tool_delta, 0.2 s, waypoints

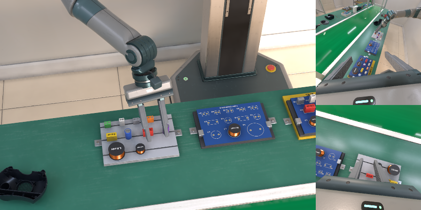R -24 1228 899, 16 90 -40, -96 4 -29, 41. L 575 994 1061, -76 58 -31, -54 -29 79, 128. Base. Camera 1306, -1 77 63, 100 2 0

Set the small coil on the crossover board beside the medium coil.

R495540501490494512500 L500500500 B500500500
